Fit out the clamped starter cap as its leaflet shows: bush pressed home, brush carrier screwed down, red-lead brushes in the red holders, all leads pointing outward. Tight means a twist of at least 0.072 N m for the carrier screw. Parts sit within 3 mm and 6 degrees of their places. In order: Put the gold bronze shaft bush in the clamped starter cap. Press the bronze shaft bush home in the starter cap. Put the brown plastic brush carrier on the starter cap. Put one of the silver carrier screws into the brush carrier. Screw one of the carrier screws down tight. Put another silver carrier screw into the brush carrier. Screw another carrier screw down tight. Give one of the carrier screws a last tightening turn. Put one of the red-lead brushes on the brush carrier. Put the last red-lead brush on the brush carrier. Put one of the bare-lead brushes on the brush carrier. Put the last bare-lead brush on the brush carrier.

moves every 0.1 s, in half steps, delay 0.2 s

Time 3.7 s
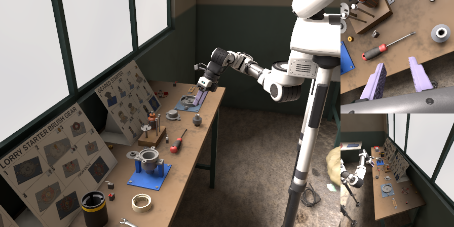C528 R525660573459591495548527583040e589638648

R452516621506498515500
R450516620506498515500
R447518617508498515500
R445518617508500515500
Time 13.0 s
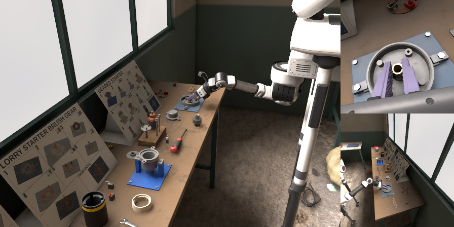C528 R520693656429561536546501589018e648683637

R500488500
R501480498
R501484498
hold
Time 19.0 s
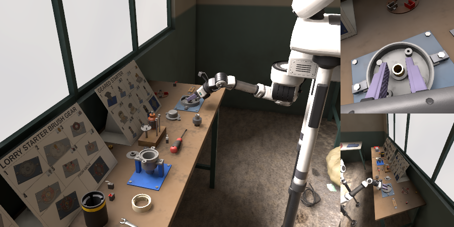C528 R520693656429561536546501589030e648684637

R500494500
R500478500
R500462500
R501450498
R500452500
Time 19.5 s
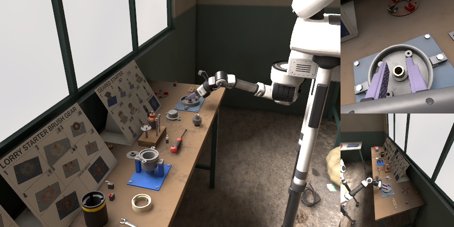C528 R520690657429561536546501589030e648683638

R500472500
hold
hold
R487496513497508497540
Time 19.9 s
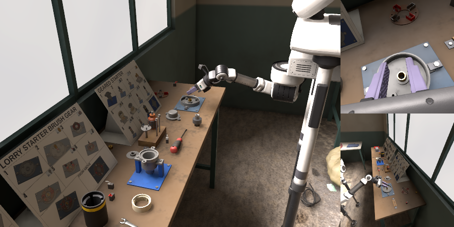C528 R520682656430561536546501589030e646678641

R472492527496516492540
R457490541493524489540
R446488548492532487540
R432488553490542486540
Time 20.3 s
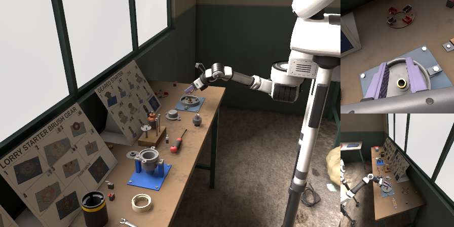C528 R516682660435565539552501585030e641676643

R418490557489550488540
R412496557490558491540
R413500554492562493536
R421506550495560496500e361452480
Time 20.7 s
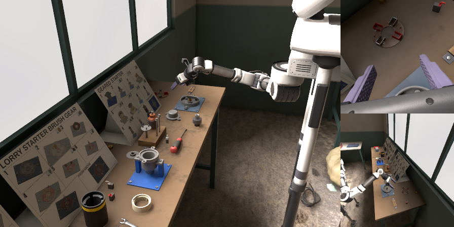C528 R501680672455574551576502565081e617667650

R429508548501556498500e376438474
R441508550504550499500e395446468
R452504550506542502500e406450465
R464504547508534502500e427458466
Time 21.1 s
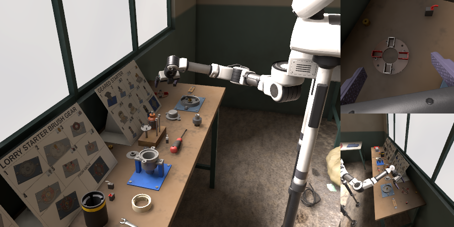C528 R485681682482577562596500528110e587656646

R474502542508526501500
R486502525506516500500
hold
hold
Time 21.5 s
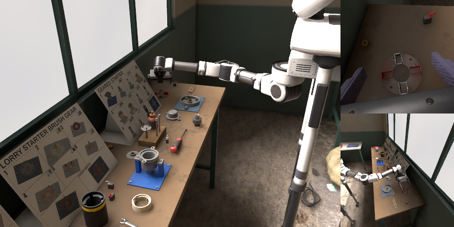C528 R478682691497574567600500505110e570647639

hold
hold
hold
hold
R502502501
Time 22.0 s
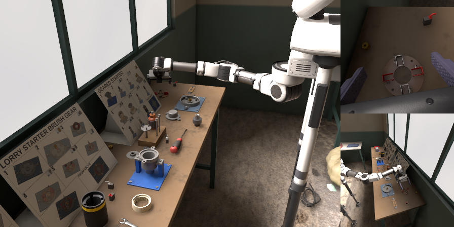C528 R478682691498573568600500504110e568647638

hold
hold
hold
R498526499
R497554501500498500500
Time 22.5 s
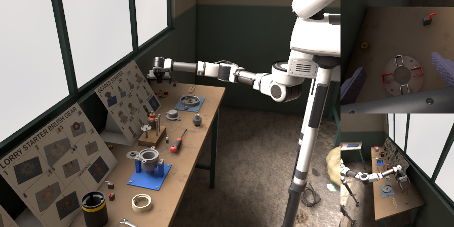C528 R478682691497573568600500504110e569647638

R500566500
R502556501
R500544500
R500534500e496508499
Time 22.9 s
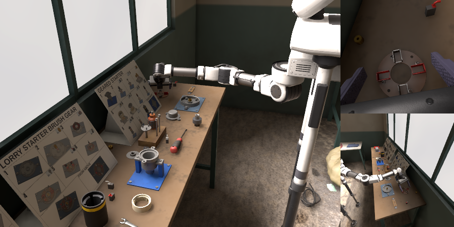C528 R478693691497573568600500505110e569651638

R498520499e500498500
hold
hold
hold
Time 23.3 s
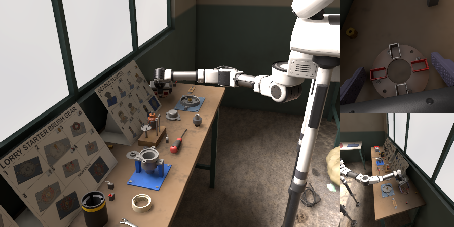C528 R478699691497573568600500505110e569653637

R500500500500500500460
R500500500500500500460
R500500500500500500460
hold
R500500500500500500460
R500500500500500500490
R500496500500500500490
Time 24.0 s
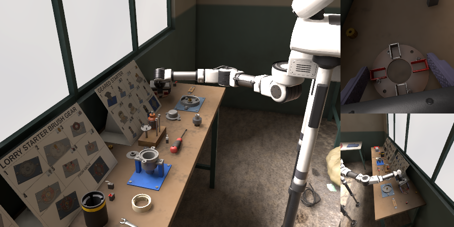C528 R478699691497573568600500505095e569653637

R500480500500500500490
R503462499500498500500
R511444491498490499500
R523436482496480501500
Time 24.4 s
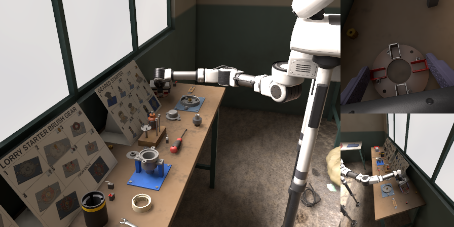C528 R478697691497573568600500505094e569652637

R542434469493466502500
R561438457491454501500
R575448445489444501500
R582462436488436498500
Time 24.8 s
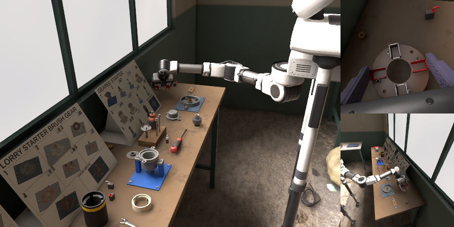C528 R482685687487575565598501519094e580648644

R585482433490434499500
R585500433491436501500
R577518437495440503500
R567526442499444504500
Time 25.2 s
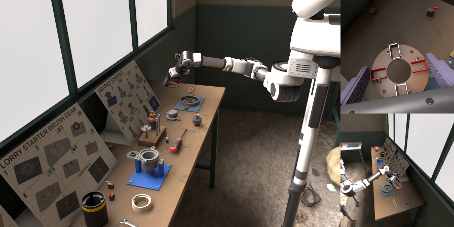C528 R499676675461578549581504559094e610649653

R557532447505448504500
R547532454509454505500
R538530462509460505500
R531526470509468505500
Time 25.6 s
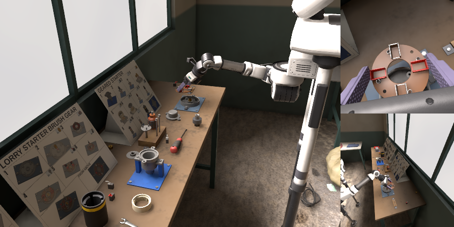C528 R513680663443577529551505586094e634658651

R518514483508480502500
hold
R501500498
hold
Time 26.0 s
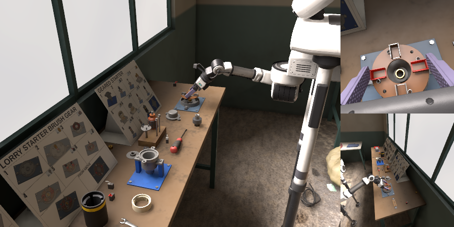C528 R520685656435573520530500595094e646664646

R500502500
R500508500499500502500
R500514500
R500518500499500502500
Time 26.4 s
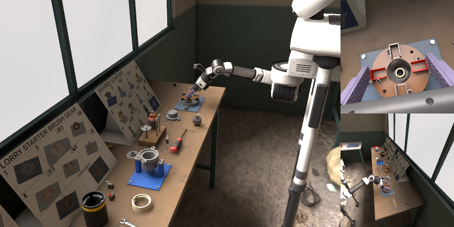C528 R520685656435573520529500596094e646664646

R500518500499500502500
R500516500
R502512501
R502510501
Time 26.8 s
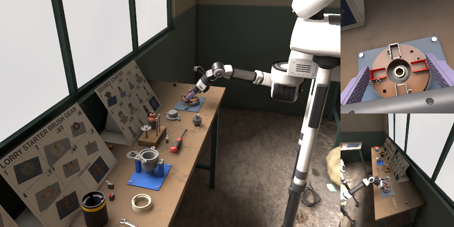C528 R520689656434572520529501596094e647667645

R500510500
R500512500
R500512500
hold
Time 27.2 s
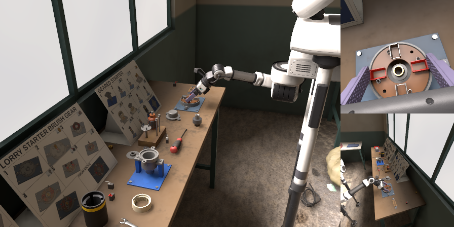C528 R520691656434572520529501596094e647668645

hold
R500504500500500500516
hold
hold
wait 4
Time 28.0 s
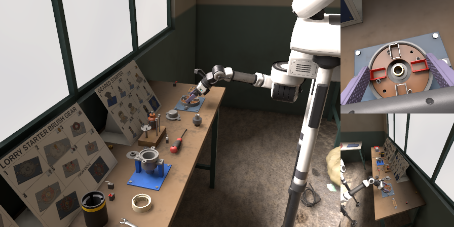C528 R520692656433572520529501596094e647669644

hold
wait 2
R498498499
R498488499
R498472499
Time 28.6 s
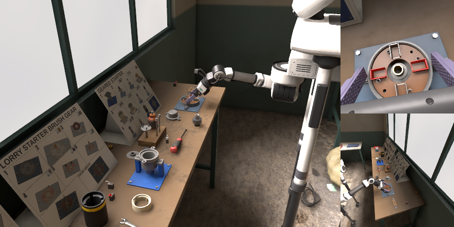C528 R520692656433572520529501596110e648669644

R500460500
R500466500
hold
hold
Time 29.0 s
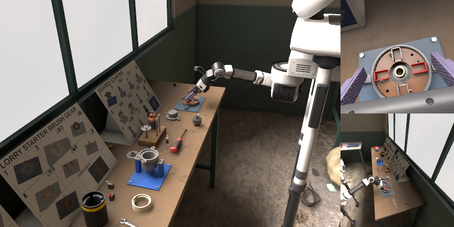C528 R520687656434572520529501596110e647666645

R500500500
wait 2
R505494518503490490460
R509488537507478479460
R511484556512466470460
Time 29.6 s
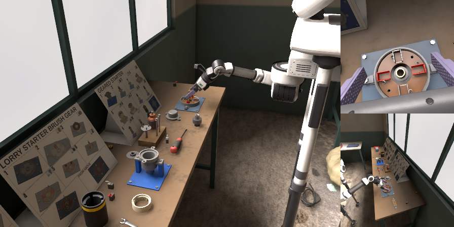C528 R520685656434572520529501596110e647665646

R513488570514456465460
R514494587516450459460e446434522
R514502597517446455460
R512512597517444455461
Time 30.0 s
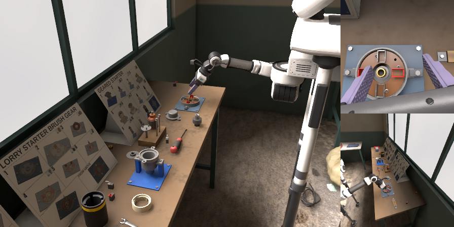C528 R522683667445583512506490599076e642652650

R510518592514444456500
R507522580510444457500
R505524569507444458500
R501526555504444461500
